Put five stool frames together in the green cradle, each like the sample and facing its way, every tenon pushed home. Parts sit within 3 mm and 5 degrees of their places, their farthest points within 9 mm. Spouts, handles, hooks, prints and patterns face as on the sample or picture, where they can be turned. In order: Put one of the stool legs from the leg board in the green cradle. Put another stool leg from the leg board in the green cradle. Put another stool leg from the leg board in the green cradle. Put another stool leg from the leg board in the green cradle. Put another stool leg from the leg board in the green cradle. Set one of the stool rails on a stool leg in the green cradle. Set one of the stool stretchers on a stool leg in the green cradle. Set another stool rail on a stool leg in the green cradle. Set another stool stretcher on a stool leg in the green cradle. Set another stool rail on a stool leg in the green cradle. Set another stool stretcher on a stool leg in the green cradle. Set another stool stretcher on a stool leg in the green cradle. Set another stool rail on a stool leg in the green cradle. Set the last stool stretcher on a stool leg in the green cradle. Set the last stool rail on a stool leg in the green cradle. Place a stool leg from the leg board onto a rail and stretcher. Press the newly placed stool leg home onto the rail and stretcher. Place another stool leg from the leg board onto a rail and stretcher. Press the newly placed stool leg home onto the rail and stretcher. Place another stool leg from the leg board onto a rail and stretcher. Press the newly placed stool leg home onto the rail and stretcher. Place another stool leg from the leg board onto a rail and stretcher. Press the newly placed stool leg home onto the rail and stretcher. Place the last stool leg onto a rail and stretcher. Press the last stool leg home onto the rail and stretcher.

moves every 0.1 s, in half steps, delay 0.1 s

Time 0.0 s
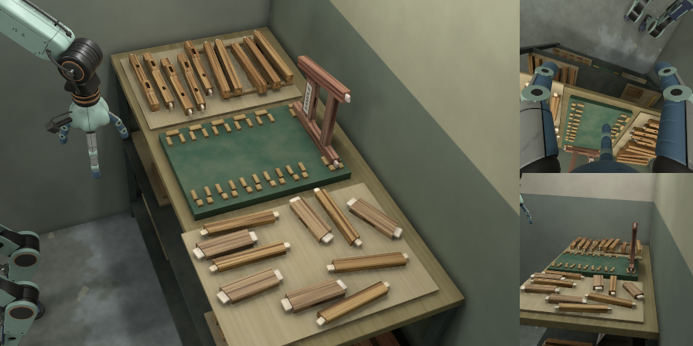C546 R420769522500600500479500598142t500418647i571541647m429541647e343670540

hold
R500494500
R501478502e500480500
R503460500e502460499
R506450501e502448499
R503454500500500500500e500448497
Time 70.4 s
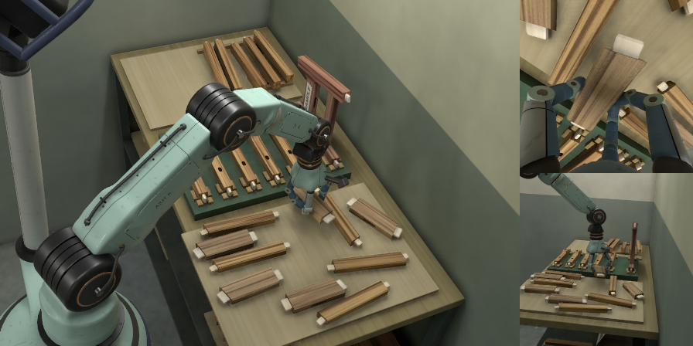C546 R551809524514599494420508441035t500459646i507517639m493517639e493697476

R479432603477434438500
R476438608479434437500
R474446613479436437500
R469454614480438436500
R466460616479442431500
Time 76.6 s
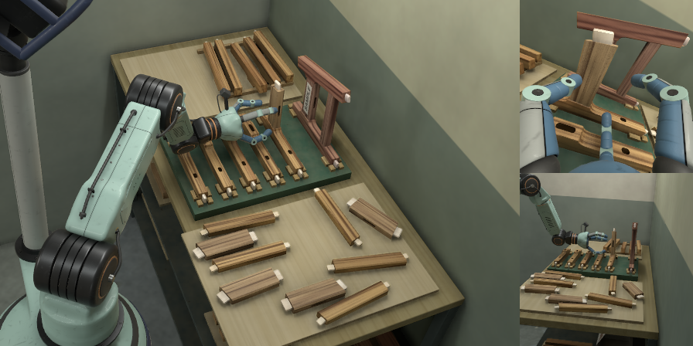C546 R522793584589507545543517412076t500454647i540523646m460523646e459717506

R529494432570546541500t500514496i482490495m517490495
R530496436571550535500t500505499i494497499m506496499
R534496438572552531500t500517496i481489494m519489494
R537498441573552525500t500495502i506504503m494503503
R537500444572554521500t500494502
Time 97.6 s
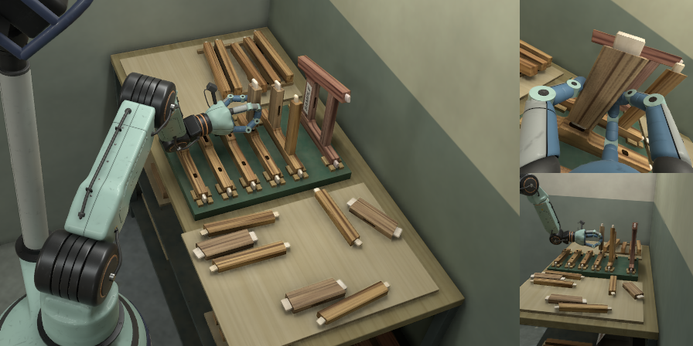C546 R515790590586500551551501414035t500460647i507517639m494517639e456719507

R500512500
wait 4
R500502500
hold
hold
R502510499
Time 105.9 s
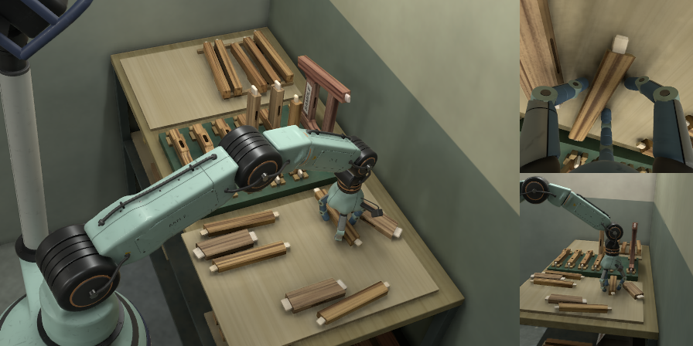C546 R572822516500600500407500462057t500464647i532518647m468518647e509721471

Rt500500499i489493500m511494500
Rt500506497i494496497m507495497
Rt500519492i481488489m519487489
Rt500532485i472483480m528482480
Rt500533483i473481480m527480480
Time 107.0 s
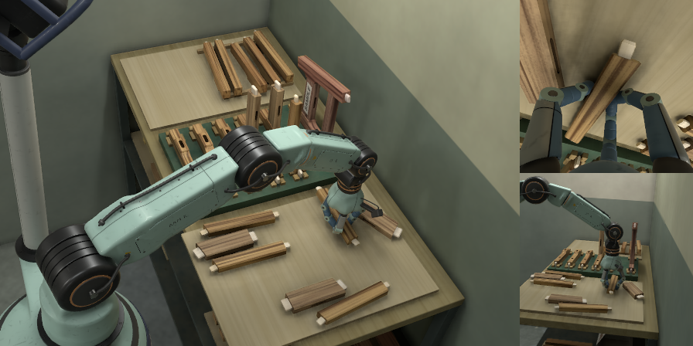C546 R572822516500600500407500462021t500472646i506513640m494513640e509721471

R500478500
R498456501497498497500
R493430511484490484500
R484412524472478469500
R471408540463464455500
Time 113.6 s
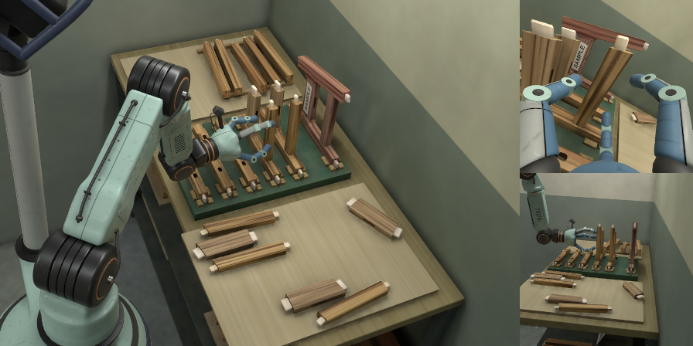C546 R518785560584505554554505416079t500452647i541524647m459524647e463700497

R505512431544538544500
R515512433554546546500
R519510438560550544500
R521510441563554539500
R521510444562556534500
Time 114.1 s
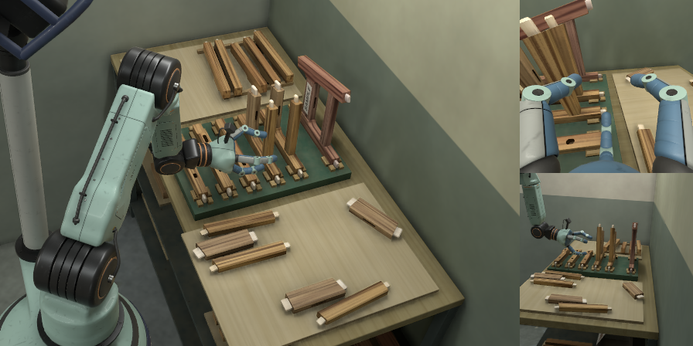C546 R521788542594522526510557418080t500452647i542524647m459524646e460693494

R521510447564556530500
R522508448566558526500
R520510449565560522500
R522508451563562520500
R522508451562562516500
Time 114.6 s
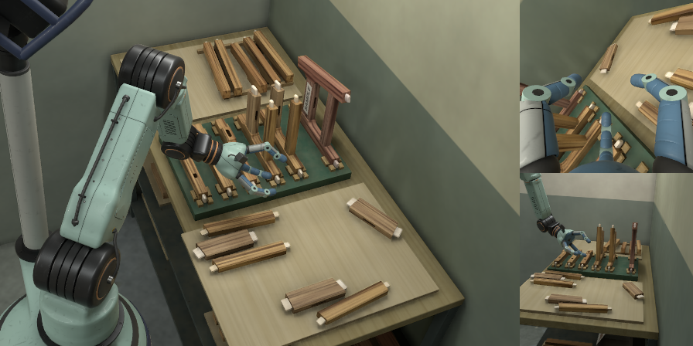C546 R527791526591540494460588473080t500452647i542524647m459524646e461689490

R521508454561562511500
R521508454559564508500
R521508454559566508500
R521508454559568506500
R521506454557570502500
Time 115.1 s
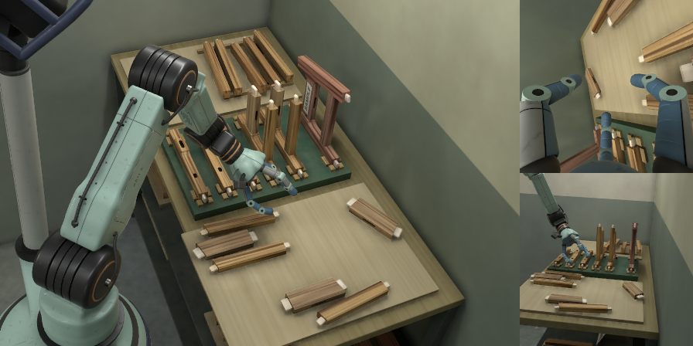C546 R532794513575559472459576550080t500452647i542524647m459524646e467685484

R520508455552570501500
R521508457551572499500
R523508455550572498500
R521508457547572497500
R521508457546576496500
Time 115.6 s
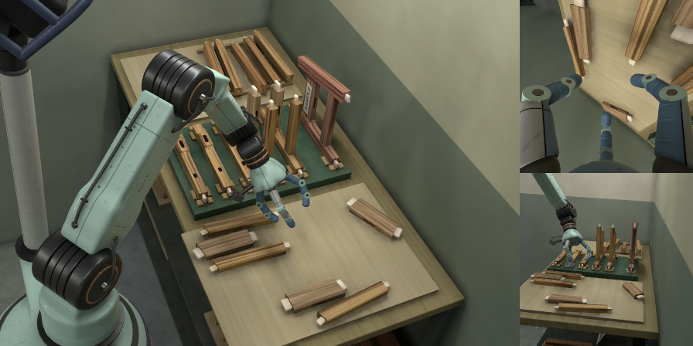C546 R538796501552576462510539592080t500452647i542524647m459524646e475682477

R521508457543578496500
R520510455540578495500
R521510454540578495500
R521510454539580494500
R521508457536582493500
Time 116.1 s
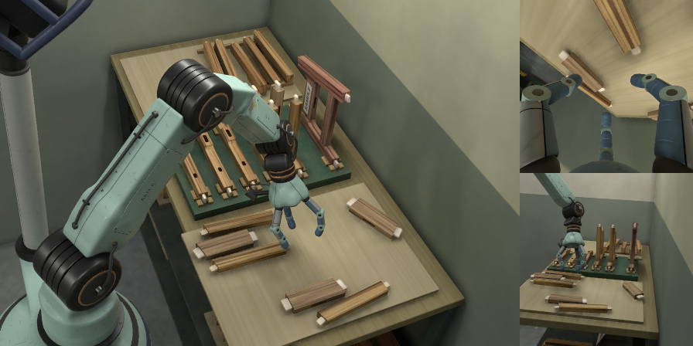C546 R543799489528590466574503568080t500452647i542524647m459524646e483680467

R521510457532582494500
R520510455529582494500
R520512455529584494500
R520512455527584495500
R518512456526584497500
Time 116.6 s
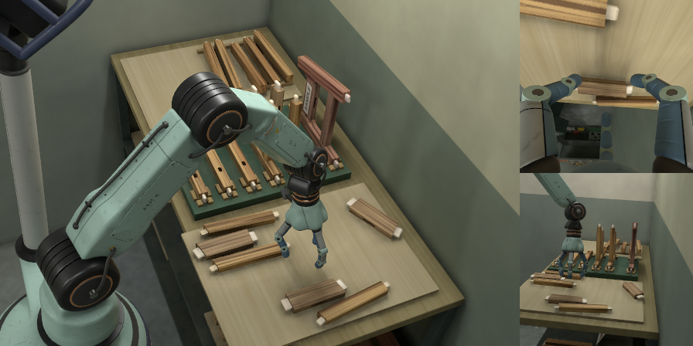C546 R548802477511597478599488494080t500452647i542524647m459524646e490679457

R518514456525584495500
R520514455523586496500
R518516456520584499500
R518520456517576502500
R518524456514564501500
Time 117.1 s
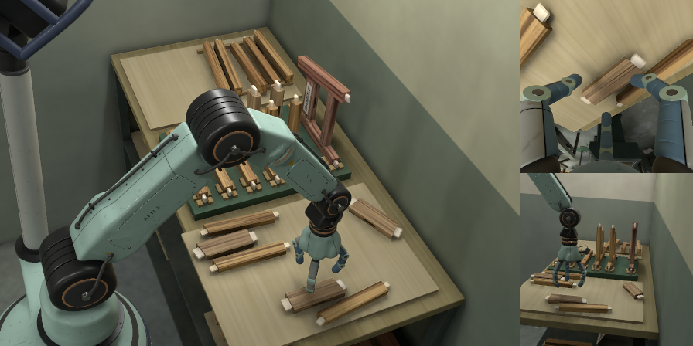C546 R553807466502600495564495423080t500452647i542524647m459524646e496679447

R516528469508542501500
R507528484503520500500
R502518493500508500500
R500506497
hold
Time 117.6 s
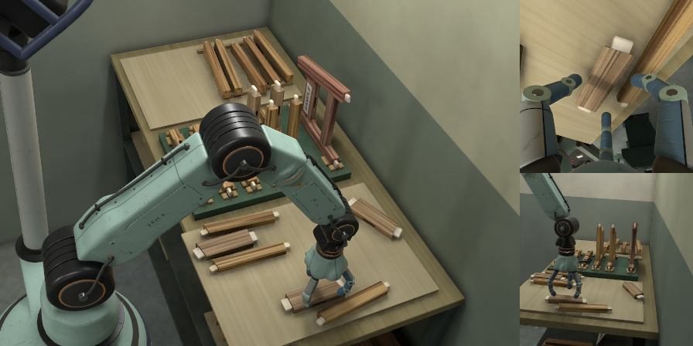C546 R555813460500600500540500408080t500452647i542524647m459524646e501683442

hold
hold
R490512498
R483524496
R483530496
R489528499
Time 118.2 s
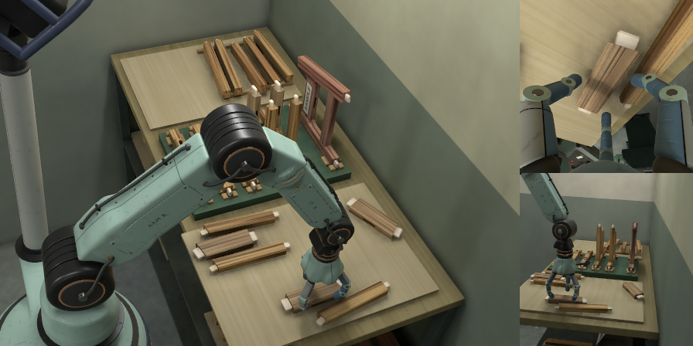C546 R553816459500600500540500408080t500452647i542524647m459524646e502684443

R490518510
R493506519
R499506514
R505512503
R511516501
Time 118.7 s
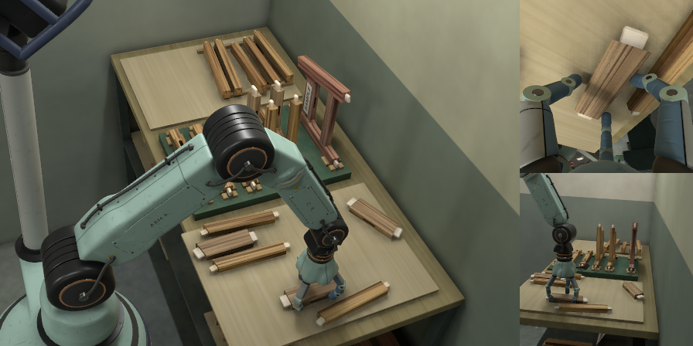C546 R552820462500600500540500408080t500452647i542524647m458524646e503686445

R514514501
R510508502
hold
hold
Rt500506500i495497500m505497500
Rt500512500i490494500m510494500
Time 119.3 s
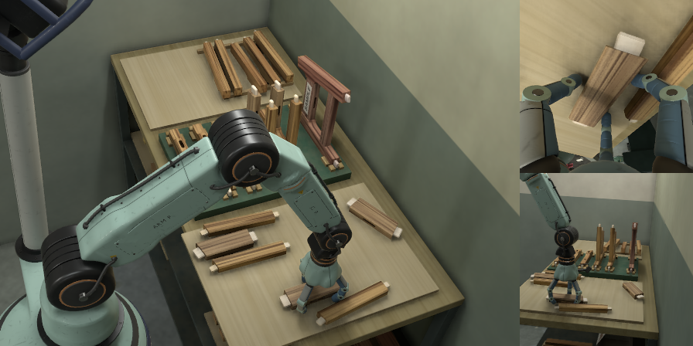C546 R554822462500600500540500408080t500452647i542524647m459524646e505689445

Rt500512500i490494500m510494500
Rt500512500i489494500m510494500
Rt500506498i494496498m506496498
Rt500519494i480486492m520486492
Rt500531487i469478482m532478482
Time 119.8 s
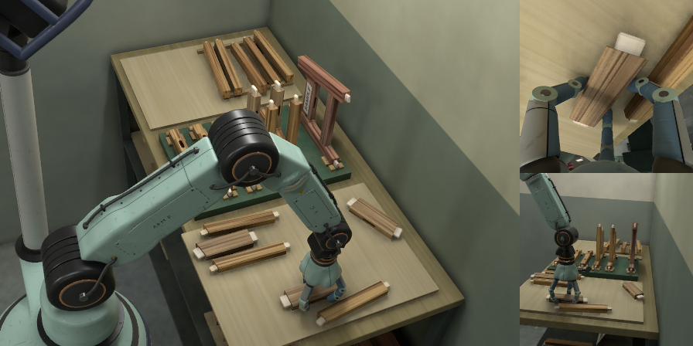C546 R554822462500600500540500408060t500460647i530520647m469520646e505688445

Rt500535485i469476481m531476481
Rt500538484i473477482m527478482
Ri482480487m518480487
Ri486480489m513480489
Ri489480490m511480490
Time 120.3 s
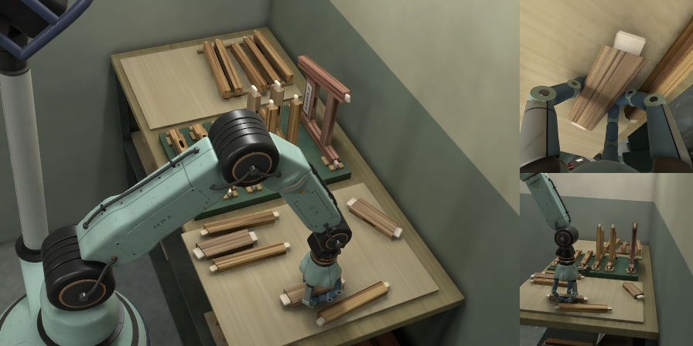C546 R554822462500600500540500408035t500460647i507517638m494517638e505689445

hold
R500496500
R500478500
R497458505502498499500
R484448531505496493500
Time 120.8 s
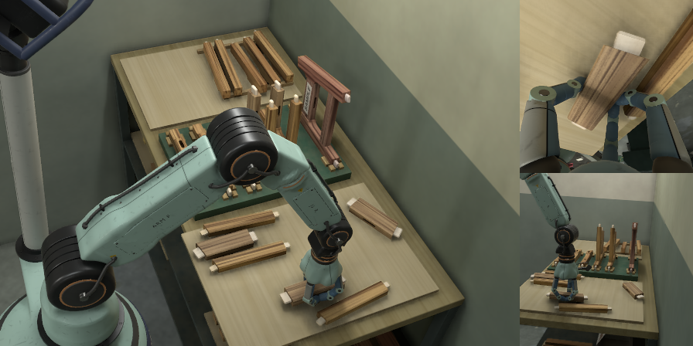C546 R554819462501600500540500408035t500460647i507517639m493517638e504687445

R470448561511494485500
R458450587519492476500
R448454603524492470500
R446460610526492466500
R445464613525490464500
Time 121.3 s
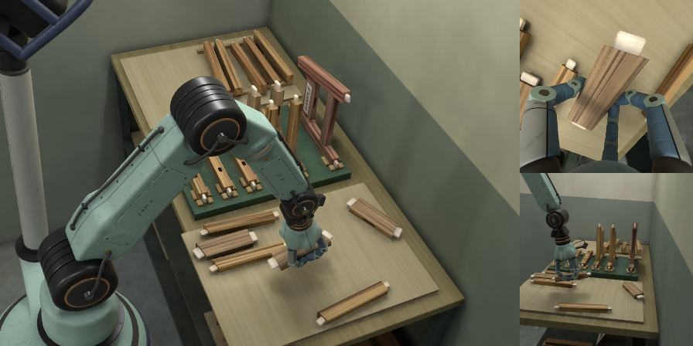C546 R544806483520597516547505412035t500460647i507517639m493517638e490674448

R445466616525490464500
R445466618523490465500
R443466622522490464500
R443468622521490462500
R443472620521490462500
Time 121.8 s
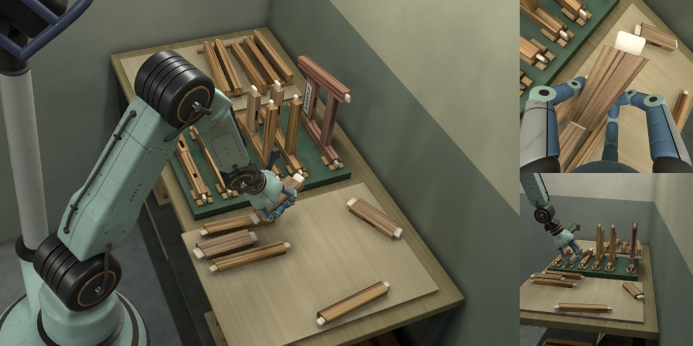C546 R530796515548579538556505418035t500460647i507517639m493517638e476669458

R445474618521492462500
R445474618522494461500
R446474620522496458500
R445478618522498458500
R445480618524502457500
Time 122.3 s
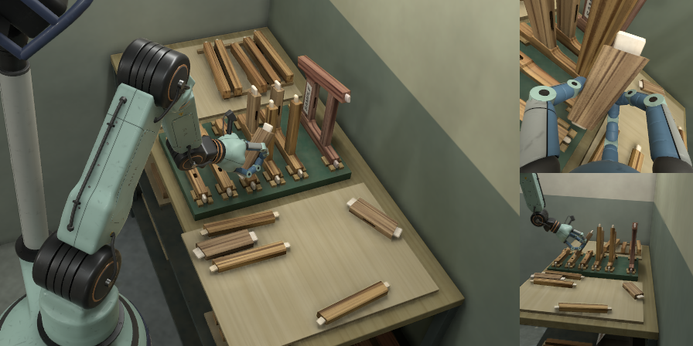C546 R515788547569549553561499421035t500460647i507517639m493517638e465676477

R445482621528506456500
R446486620531510456500
R450496609532512463500
R459504588528508474500
R476514556518504485500
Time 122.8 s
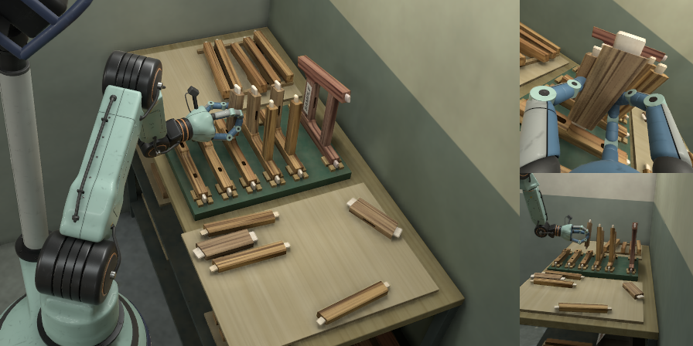C546 R501784578584506554554499416035t500460647i507517639m493517638e450700501

R490522526
R499516508
hold
hold
hold
R502500499502500499500
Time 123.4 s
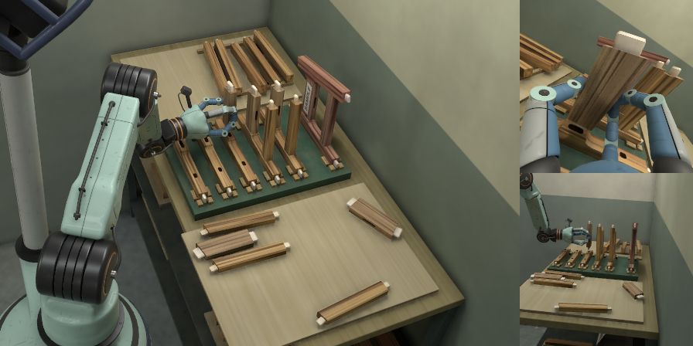C546 R498787583585499553553501415035t500460647i507517639m493517638e447711507

hold
R500500500500500500500
hold
R500500500
R501506502
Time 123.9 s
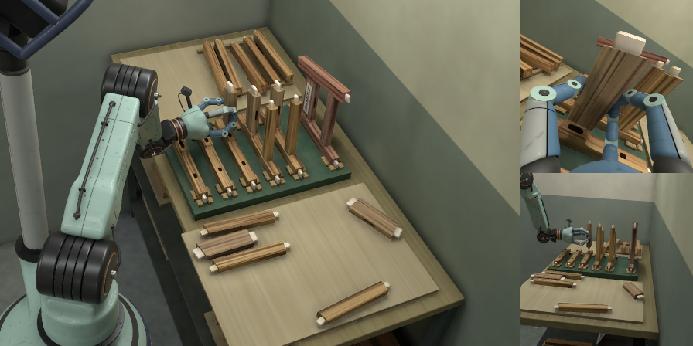C546 R498787583585499553553501415035t500460647i507517639m493517638e447712507

R501514502
R501516502
R500514500
R500512500
R500510500
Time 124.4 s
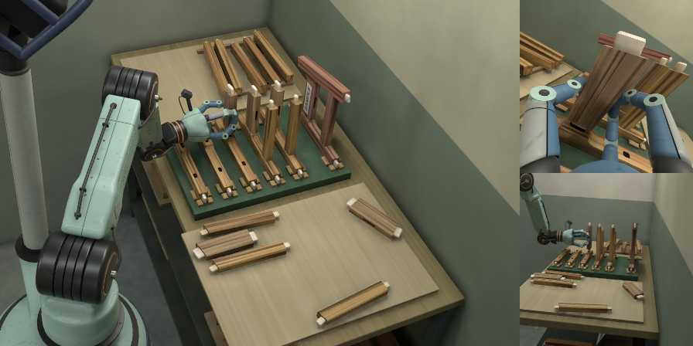C546 R499790584585499553553501415035t500460647i507517639m493517638e447714508

R500506500
hold
hold
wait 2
R500510500
R500516497
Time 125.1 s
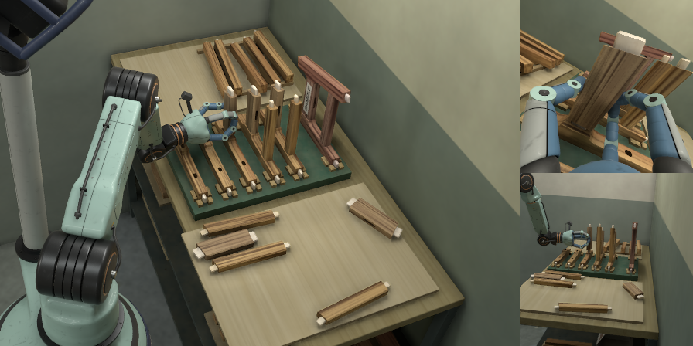C546 R499792584585499553553502415035t500460647i507517639m494517638e447716508

R500522497
R502524499
R502526499
R502524499
R500518500
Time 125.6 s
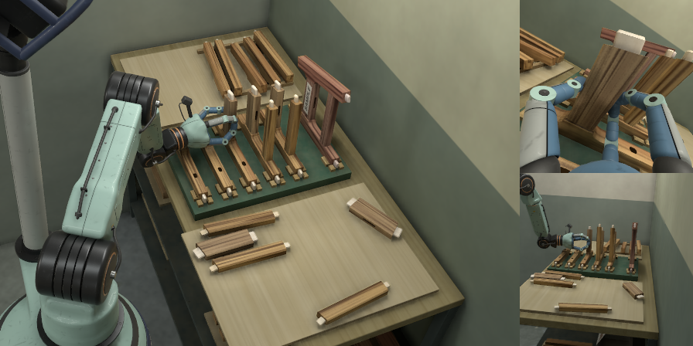C546 R499795583585498553553502415035t500460647i507517639m495517638e447719509

hold
hold
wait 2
R500506500t500521494i492492495m506492496
R498498501t500501500i499500500m501500500
Rt500498500i502501500m498501500
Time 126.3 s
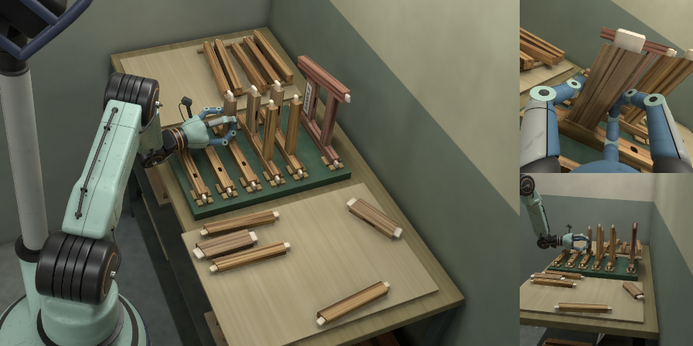C546 R499795583585498553553502415036t500460647i507518639m495518638e447720509

Rt500496500i504501500m497501500
Rt500490500i518507504m482507504
Rt500485499i529513506m467509506
R500498500t500491499i529506506m469507506
Rt500500499i519500504m480501504
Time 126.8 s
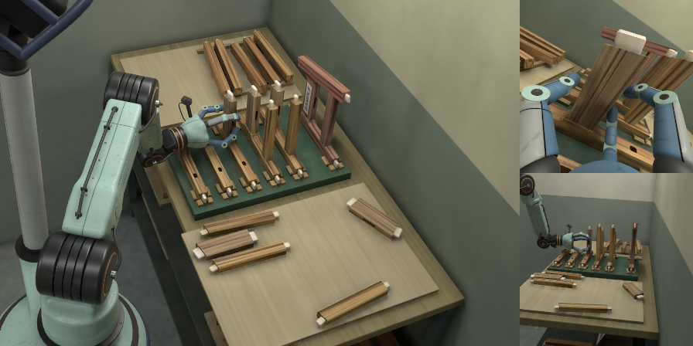C546 R499795583585499553553501415070t500446647i528527644m473525644e447719509

R500500500t500506500
Rm497498501
Ri501499500
Rm499499500
Rt500501500m499500500
hold
R497500500
R481500493
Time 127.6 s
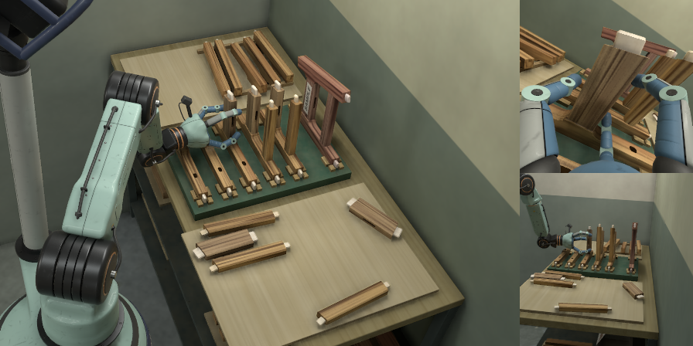C546 R498795583585499553553501415081t500451646i541524647m458524646e447719509

R466500481499498498500
R465500467489498499500
R478500451476496499500t500506500i495497500m505497500
R508502431453492500500t500503500i496498500m504498500
R538502417432488499500t500514498i483490497m517490497
